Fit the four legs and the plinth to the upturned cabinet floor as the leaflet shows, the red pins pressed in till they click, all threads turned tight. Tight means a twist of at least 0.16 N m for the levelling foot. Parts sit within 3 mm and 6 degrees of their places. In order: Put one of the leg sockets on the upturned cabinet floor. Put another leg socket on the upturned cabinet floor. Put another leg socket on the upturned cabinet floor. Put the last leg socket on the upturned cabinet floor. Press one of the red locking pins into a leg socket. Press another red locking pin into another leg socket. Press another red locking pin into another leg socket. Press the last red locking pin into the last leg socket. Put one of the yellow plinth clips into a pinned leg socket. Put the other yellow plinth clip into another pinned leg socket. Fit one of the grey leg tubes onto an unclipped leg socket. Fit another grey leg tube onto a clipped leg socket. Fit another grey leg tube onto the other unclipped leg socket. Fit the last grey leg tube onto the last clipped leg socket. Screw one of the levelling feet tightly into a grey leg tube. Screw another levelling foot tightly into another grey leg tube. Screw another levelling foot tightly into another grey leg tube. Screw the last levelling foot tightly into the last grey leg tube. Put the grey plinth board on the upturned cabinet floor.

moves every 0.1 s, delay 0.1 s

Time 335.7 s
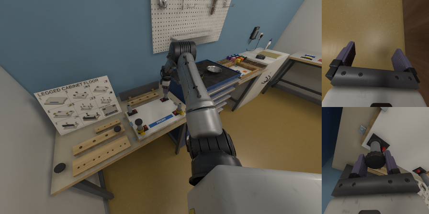C544 R512633438500600499457499410046e519539373 L514777138527584454404518477094e494661186 E415544

R501500501501560499500
R501500501501560500500
R501500501501547500500
R500500500500524499500
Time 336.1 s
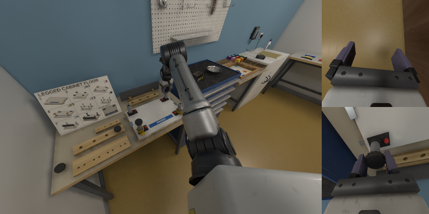C544 R512634438499600500403499474046e511540372 L514777138527584454404518477094e494661186 E415544

hold
hold
hold
R501500500501500500510
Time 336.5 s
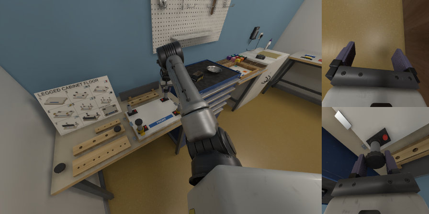C544 R512634438500600500401500486046e510541371 L514777138527584454404518477094e494661186 E415544

hold
hold
hold
hold
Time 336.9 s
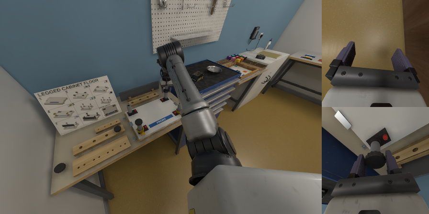C544 R512634438500600500401500486054e511540371 L514777138527584454404518477094e494661186 E415544

hold
R500500500500489500500
R500500500500469500500
R500501500500455500500
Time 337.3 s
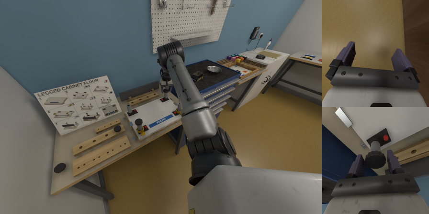C544 R512634438500600500403500474056e511540371 L514777138527584454404518477094e494661186 E415544

R500500500500451499500
R500500500500450499500
R500500500500450500500
R500500500500451500500
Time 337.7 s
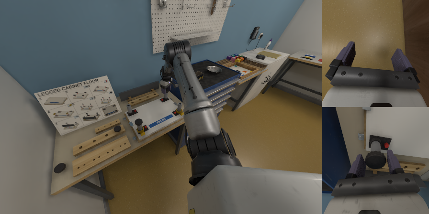C544 R512634438500600500445501417056e518539373 L514777138527584454404518477094e494661186 E415544

R501500500500451500500
R500500500500450500500
R500500500500450500500
R500500500500462500500
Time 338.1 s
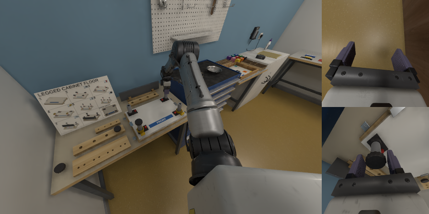C544 R512634438500600500524501403056e527539374 L514777138527584454404518477094e494661186 E415544

R500500500500481499500
hold
R499500500500500500500
R500500500
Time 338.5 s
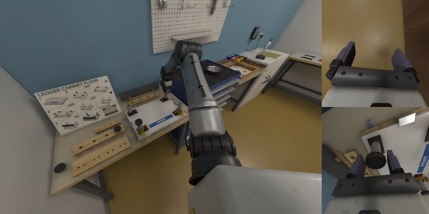C544 R512634438500600501540500408056e529539374 L514777138527584454404518477094e494661186 E415544

R501500500500501500486
hold
hold
hold
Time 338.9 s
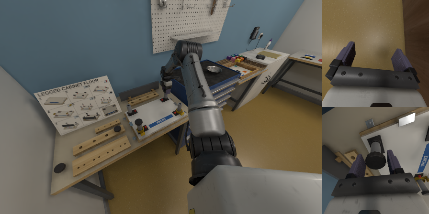C544 R512634438500600501539500408056e529539374 L514777138527584454404518477094e494661186 E415544

hold
hold
R500500500500510500493
R500500500500530500500
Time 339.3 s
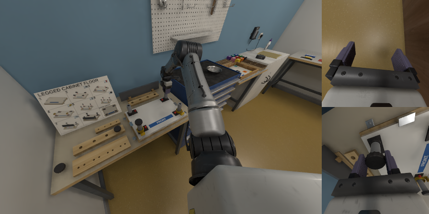C544 R512634438500600501538500407046e529539374 L514777138527584454404518477094e494661186 E415544

R500500500500544500500
R499500501500549500500
R499500501500549501500
R500500501501550501500
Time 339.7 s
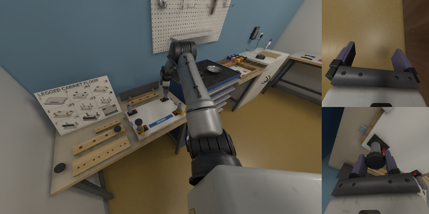C544 R512634438501600500477500403046e523539374 L515777138527584454404518477094e494661186 E415544

R500500501501550500500
R500500501501551500500
R500500502501541500500
R500500501501521500500
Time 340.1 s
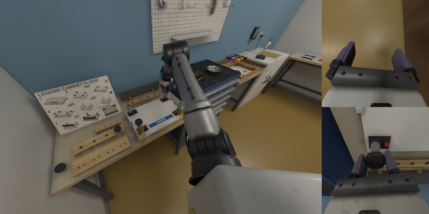C544 R512634438500600500417500444047e515539372 L514777138527584454404518477094e494661186 E415544

R501500501500508500500
hold
R501500500500502500504
R501500500500502500511
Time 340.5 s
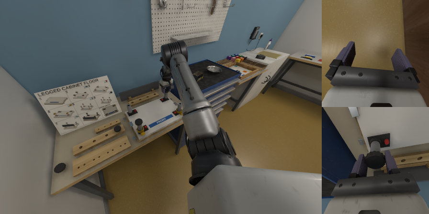C544 R512634438500600500414500448046e515540372 L514777138527584454404518477094e494661186 E415544

hold
hold
hold
R499496500500500500500
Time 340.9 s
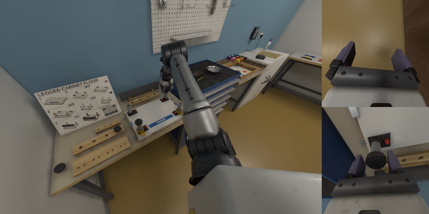C544 R512634438500600500414500450057e515540372 L514777138527584454404518477094e494661186 E415544

R497488498500498500500
R490480491500493500500
R478474481500485500500
R465477469500476500500
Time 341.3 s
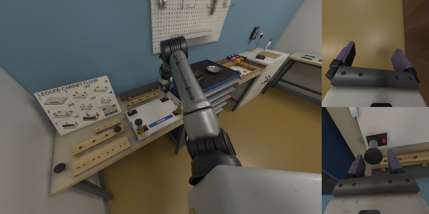C543 R508626434500600500420500441057e512532368 L515777138527584454404519477094e494661186 E415544

R454488459500469500500
R449497454500465500500
R448500452500463499500
R448500452499463499500
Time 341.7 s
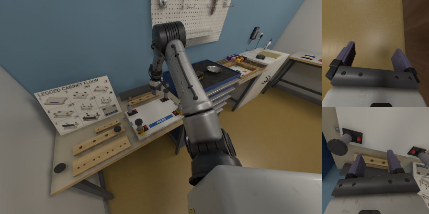C544 R487623416500600501458501409057e505521359 L515777138527584454404519477094e494661186 E415544

R448500452499464500500
R448500453499464500500e493491489
R448500453499463500500e502496498
R448500453499463500500e504501503
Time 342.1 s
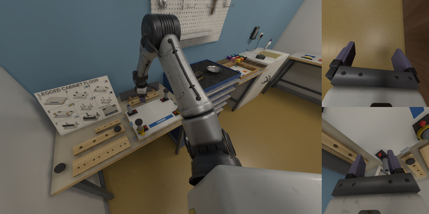C544 R468623398501600500504500400057e500517354 L514777138527584454404518477094e494661186 E415544

R448500453500464501500e501507507
R448501453500464501500e499514510
R448500453500464500500e494519511
R449505455499465500500e483523507
